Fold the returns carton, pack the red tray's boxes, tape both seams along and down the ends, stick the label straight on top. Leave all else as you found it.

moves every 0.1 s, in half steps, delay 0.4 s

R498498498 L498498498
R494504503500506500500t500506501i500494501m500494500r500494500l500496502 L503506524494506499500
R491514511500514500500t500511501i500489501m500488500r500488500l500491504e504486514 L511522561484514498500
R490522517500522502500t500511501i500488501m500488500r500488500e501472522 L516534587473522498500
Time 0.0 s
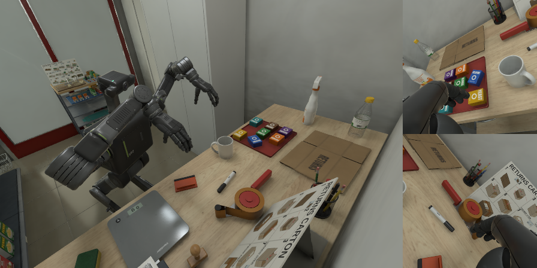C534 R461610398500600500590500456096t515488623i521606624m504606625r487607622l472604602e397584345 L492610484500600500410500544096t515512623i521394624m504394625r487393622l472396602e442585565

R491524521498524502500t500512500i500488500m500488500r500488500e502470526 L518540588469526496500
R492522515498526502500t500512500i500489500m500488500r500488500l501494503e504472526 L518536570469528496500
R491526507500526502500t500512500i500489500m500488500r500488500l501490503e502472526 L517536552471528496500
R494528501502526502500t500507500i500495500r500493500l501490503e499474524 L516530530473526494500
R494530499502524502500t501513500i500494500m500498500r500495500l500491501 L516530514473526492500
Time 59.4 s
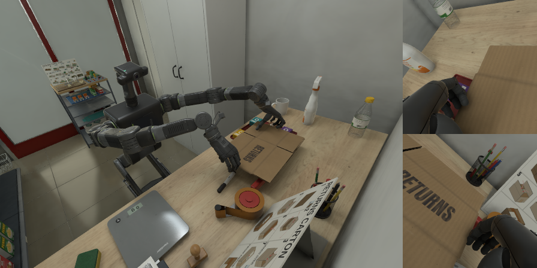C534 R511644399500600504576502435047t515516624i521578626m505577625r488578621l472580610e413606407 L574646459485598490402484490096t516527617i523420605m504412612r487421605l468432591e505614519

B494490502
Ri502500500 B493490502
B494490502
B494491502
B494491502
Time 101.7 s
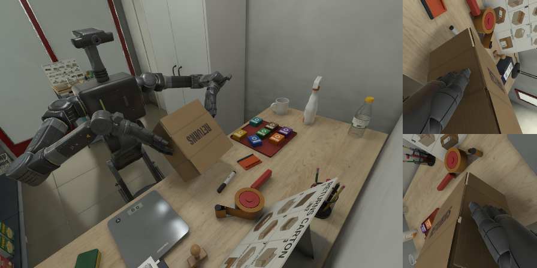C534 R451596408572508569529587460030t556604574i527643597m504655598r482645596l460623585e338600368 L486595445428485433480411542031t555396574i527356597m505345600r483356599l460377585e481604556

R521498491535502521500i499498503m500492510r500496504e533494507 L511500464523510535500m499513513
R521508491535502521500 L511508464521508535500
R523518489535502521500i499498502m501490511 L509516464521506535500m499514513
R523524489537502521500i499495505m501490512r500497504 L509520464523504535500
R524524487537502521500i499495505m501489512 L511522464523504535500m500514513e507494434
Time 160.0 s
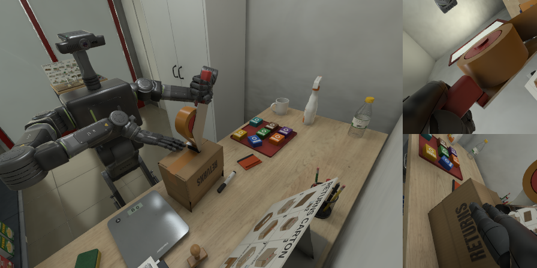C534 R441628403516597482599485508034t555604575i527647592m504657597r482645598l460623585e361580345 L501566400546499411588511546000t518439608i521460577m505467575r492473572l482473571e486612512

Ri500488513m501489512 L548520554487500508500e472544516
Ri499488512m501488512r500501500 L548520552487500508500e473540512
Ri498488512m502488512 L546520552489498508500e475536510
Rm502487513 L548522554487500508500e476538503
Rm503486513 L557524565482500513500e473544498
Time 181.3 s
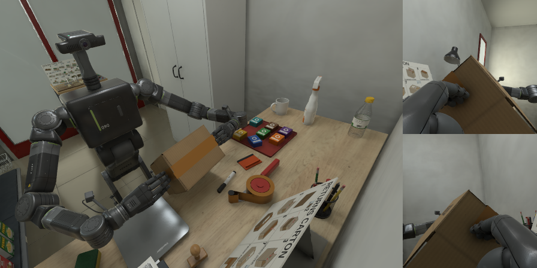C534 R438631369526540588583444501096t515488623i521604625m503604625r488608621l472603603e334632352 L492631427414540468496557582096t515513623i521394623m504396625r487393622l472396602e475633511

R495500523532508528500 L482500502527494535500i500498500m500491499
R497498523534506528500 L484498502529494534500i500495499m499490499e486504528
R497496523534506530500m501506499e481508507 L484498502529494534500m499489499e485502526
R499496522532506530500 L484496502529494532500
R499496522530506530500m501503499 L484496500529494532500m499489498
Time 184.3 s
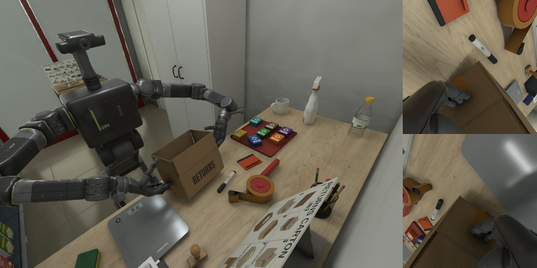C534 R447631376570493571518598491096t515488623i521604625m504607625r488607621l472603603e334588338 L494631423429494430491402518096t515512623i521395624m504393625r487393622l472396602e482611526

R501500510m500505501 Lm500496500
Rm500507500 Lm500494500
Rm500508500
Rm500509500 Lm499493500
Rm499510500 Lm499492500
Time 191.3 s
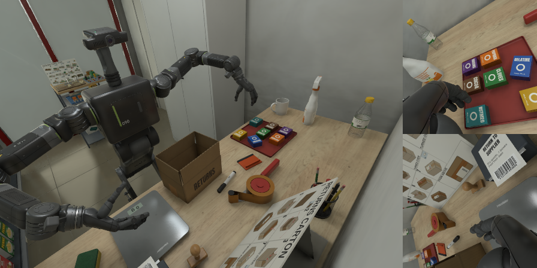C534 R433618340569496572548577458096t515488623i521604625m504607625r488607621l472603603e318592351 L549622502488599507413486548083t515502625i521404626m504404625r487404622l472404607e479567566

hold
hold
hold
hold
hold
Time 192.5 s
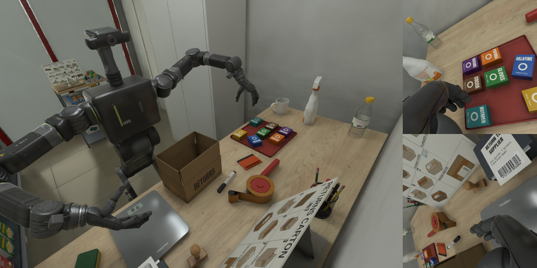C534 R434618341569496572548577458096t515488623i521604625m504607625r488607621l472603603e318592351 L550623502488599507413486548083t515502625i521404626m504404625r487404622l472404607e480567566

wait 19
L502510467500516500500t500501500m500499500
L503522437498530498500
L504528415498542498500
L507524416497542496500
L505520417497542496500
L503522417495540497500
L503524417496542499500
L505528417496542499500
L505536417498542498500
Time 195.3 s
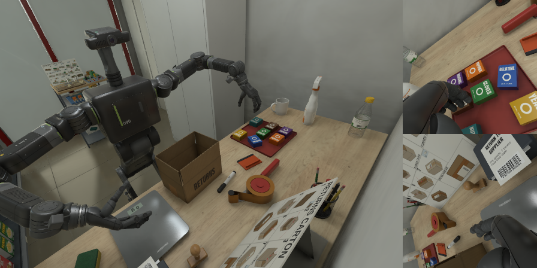C534 R434618341569496572548577458096t515488623i521604625m504607625r488607621l472603603e318592351 L551629485492599508431488571084t515503625i521404626m504403625r487404622l472404607e490576560

L505544417497542496500
L503556419497542496500
L503560423495538497500
L501544447498526498500
hold
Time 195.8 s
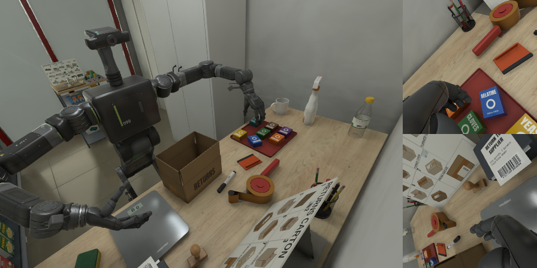C534 R434618341569496572548577458096t515488623i521604625m504607625r488607621l472603603e318592351 L552635468495600508456491589084t515503625i521404626m504403625r487404622l472404607e502588548

L498502498
hold
hold
hold
L500498500
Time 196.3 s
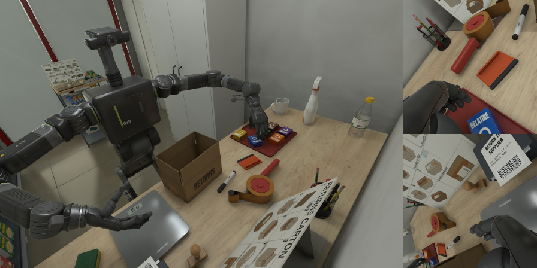C534 R434618340569496572548577458096t515488623i521604625m504607625r488607621l472603603e318592351 L553645455498600507477492597084t515503625i521404626m504403625r487404622l472404607e507596539

L500498502
hold
hold
hold
hold
hold
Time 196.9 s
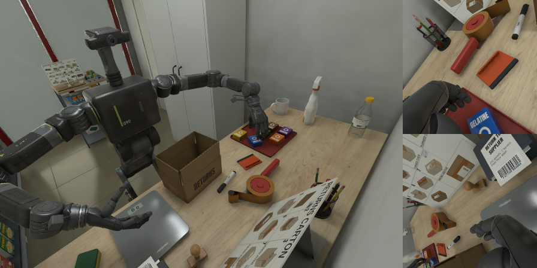C534 R434618340569496572548577458096t515488623i521604625m504607625r488607621l472603603e318592351 L553645455498600507476493597084t515503625i521404626m504403625r487404622l472404607e506595539

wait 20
L498524502
L498548502
L498562502
L500554502
L498540500
L498528500
hold
hold
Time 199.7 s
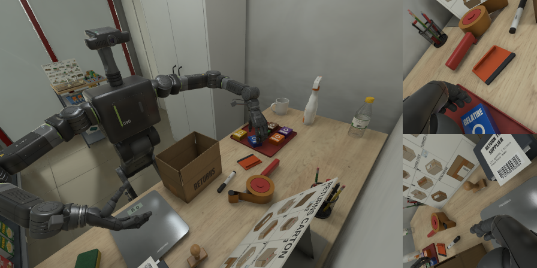C534 R434618341569496572548577458096t515488623i521604625m504607625r488607621l472603603e318592351 L553654456498600507476492597084t515503625i521404626m504403625r487404622l472404607e506598539

L498498500
hold
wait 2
Li500501500m500502500r500502500l500502501
Lt500497500i500504500m500505500r500504500l500505502
Lm500505500r500504500
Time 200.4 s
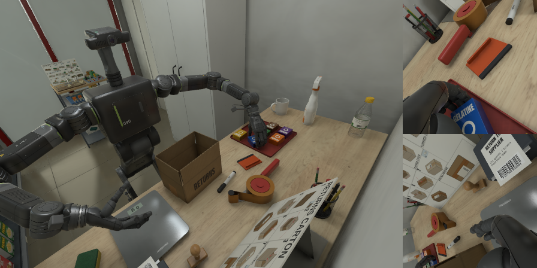C534 R434618340569496572548577458096t515488623i521604625m504607625r488607621l472603603e318592351 L553659456498600507476493597084t515503625i521404626m504404625r487404622l472405607e506599539

Lt500497500i500504500m500505500r500504500l500504501
Lt500497500i500504500m500505500r500505500l500504501
Lt500497500i500504500m500505500l500505500
Li500504500m500505500r500505500l500506500
Lt500497500i500504500m500505500r500505500l500505500
Li500504500m500505500r500505500l500505500
Lt500502500i500504500m500499500r500505500l500505500
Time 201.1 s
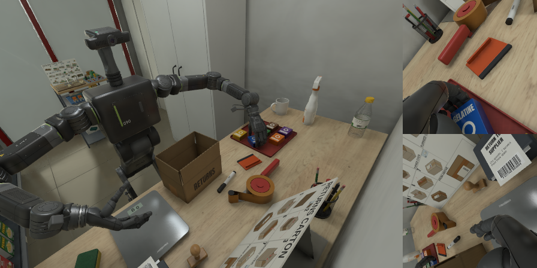C534 R434618340569496572548577458096t515488623i521604625m504607625r488607621l472603603e318592351 L553659456498600507476493597071t515498625i521411626m504412625r488411622l472414609e506599539

Li500504500m500499500r500501500l500505500
Lt500494500i500501500m500501500l500498500
Lt500485500i500503500m500504500r500501500l500496500
Lt501479500i500506500m500506500r500502500
L500496500t500483500i500508500m500505499
L500480500t500483499i500510499m500507499r500503500l500501500
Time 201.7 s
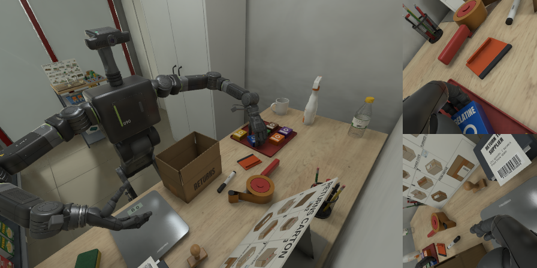C534 R434618340569496572548577458096t515488623i521604625m504607625r488607621l472603603e318592351 L553659456498600507476493597070t515500625i521416626m504414625r487416622l472422609e506599539

L500460500
L498434500t499483499
L494416499500502500500
L471410484502512502500
L443414468502526502500
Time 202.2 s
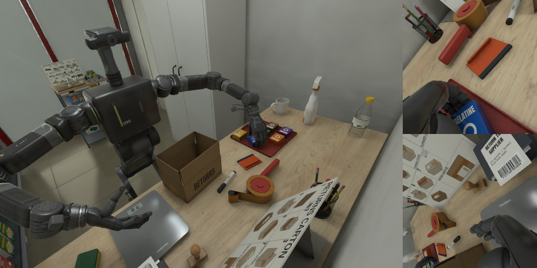C534 R434618341569496572548577458096t515488623i521604625m504607625r488607621l472603603e318592351 L553657456498600507476493597065t516495625i521416625m504416625r487416622l472418609e506598539

L423422454505534503500e513492478
L417422453505536503500
L414422451505536503500
L413424452504536501500
L413428452504534501500
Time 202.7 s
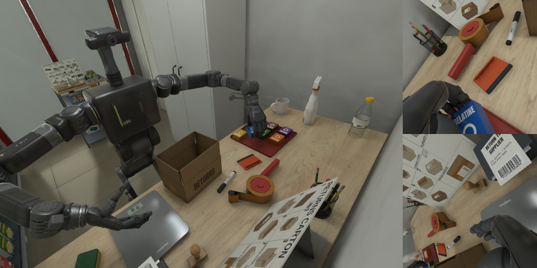C534 R434618341569496572548577458096t515488623i521604625m504607625r488607621l472603603e318592351 L546639452499600508487492599065t516496625i521416625m504416625r487416622l472419609e507595538

L411430452504534501500
L408434450504534501500
L406438450504536501500
L404444449504534501500
L400448445504536499500
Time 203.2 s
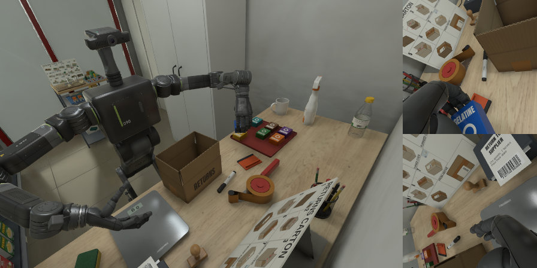C534 R434618340569496572548577458096t515488623i521604625m504607625r488607621l472603603e318592351 L526622441500599512515488598065t516496625i521416625m504416625r487416622l472419609e512595526

L397456444504534497500
L395464442505534495500e508482398
L395478442507534493500e502480395
L397490440507534491500
L396506436509534491500
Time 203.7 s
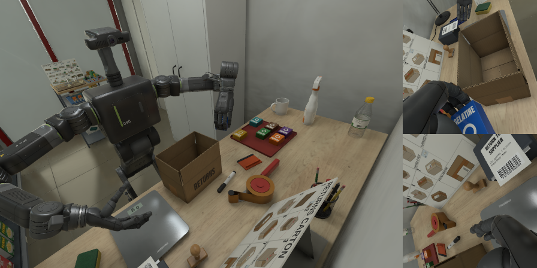C534 R434618340569496572548577458096t515488623i521604625m504607625r488607621l472603603e318592351 L501607427505599515545484588065t516496625i521416625m504416625r487416622l472419609e517594506

L402522437509530489500
L431558457507520493500
L467592482
L489614508500502500500
L491618519
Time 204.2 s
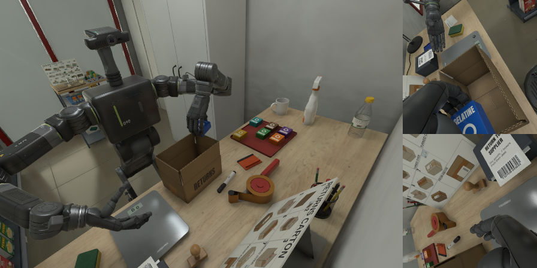C534 R434618340569496572548577458096t515488623i521604625m504607625r488607621l472603603e318592351 L480606413516597519564476573065t516496625i521416625m504416625r487416622l472419609e515590479

L483618525
L481618523
L486618516e493552535
L493614509
L499588504
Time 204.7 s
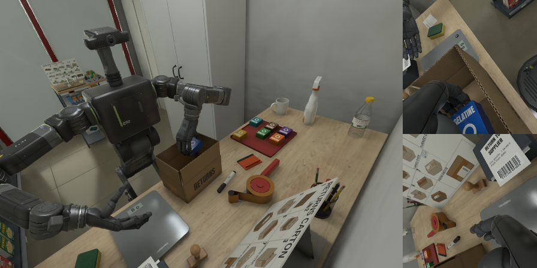C534 R434618340569496572548577458096t515488623i521604625m504607625r488607621l472603603e318592351 L472632411520596520568472568065t516496625i521416625m504416625r487416622l472419609e513604481

L501556504
L501522504
L501508504
hold
hold
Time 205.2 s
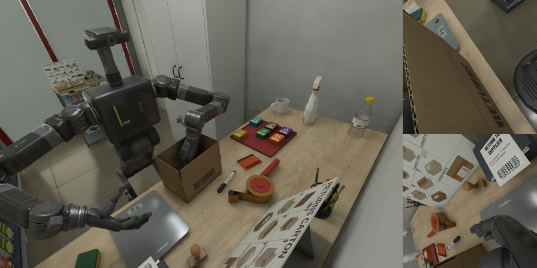C534 R434619340569496572548577458096t515488623i521604625m504607625r488607621l472603603e318592351 L470654413520596520568472568065t516496625i521416625m504416625r487416622l472419609e511614487

hold
hold
Lt498482500m501506499r501503499
L501496504
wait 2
L500498502
hold
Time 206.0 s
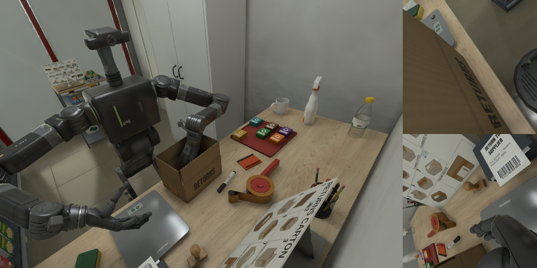C534 R434618340569496572548577458096t515488623i521604625m504607625r488607621l472603603e318592351 L470656413520596520568472568065t515496625i521416625m504416625r488416622l472419609e511615488

Lt501482499i499508500
hold
hold
hold
hold
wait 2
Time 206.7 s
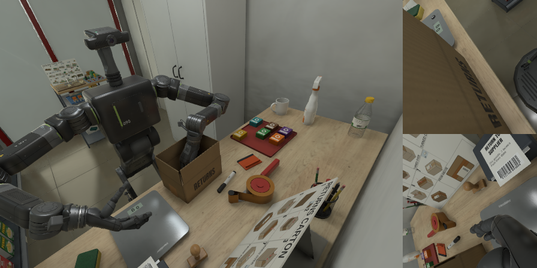C534 R434618340569496572548577458096t515488623i521604625m504607625r488607621l472603603e318592351 L470656413520596520568472568065t515496625i521416625m504416625r488416621l472419609e511615488

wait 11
Lt500485500i500507500m500505499r500503500
Lt500494500i500503500m500502500r500501500
Lt500501500i500499500m500499500r500499500
Lt500501500i500499500m500499500l500499500
Lt500501500i500498500m500498500r500498500l500497500
Lt500502500i500498500m500498500r500497500l500496500
Lt500504500i500495500m500495500r500495500l500495500
Lt500505500i500493500m500492500r500491500l501493499
Lt500502500i500494500l501493499
Lt500499500
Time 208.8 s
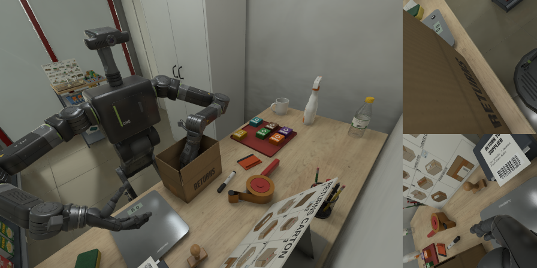C534 R434618340569496572548577458096t515488623i521604625m504607625r488607621l472603603e318592351 L470656413520596520568472568071t516499624i521413626m504413625r488413621l472415609e511615488

Ll500496499
L500488502l500497499
L500472502
L500440502
L500410502
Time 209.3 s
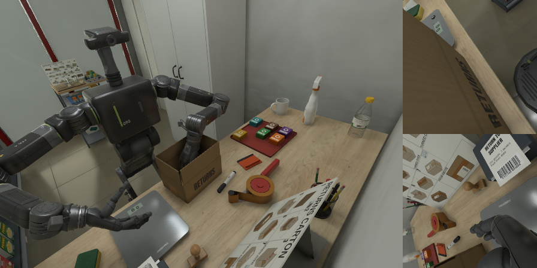C534 R434618340569496572548577458096t515488623i521604625m504607625r488607621l472603603e318592351 L470656413520596520568472568080t516501624i521406626m504406625r488405621l473407608e511615488

L506386497
L513380490
L520378483
L520378483
L514376488
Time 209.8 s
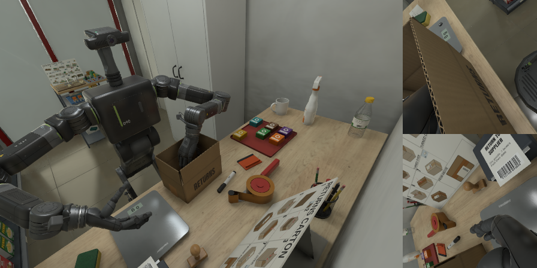C534 R434618340569496572548577458096t515488623i521604625m504607625r488607621l472603603e318592351 L470641413520596519568472568080t516501624i521406626m504406625r488405621l473405607e513608485

L508380499
L533404520498488502500
L570434541495476507500e519468564
L603462558493464509500e522486600
L614476563493460507500
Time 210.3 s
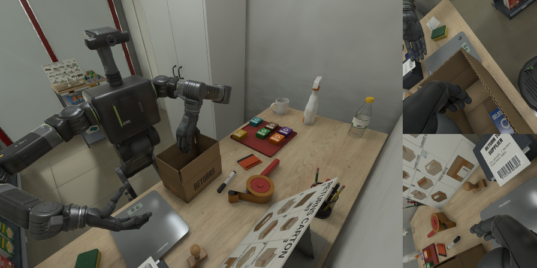C534 R434619340569496572548577458096t515488623i521604625m504607625r488607621l472603603e318592351 L474612409519596520568472568080t516501624i521406626m504406625r488405621l473405607e514594476

L613488561495460505500
L613498557494460503500
L610508553494460501500
L612516553494458499500
L612524553496458499500
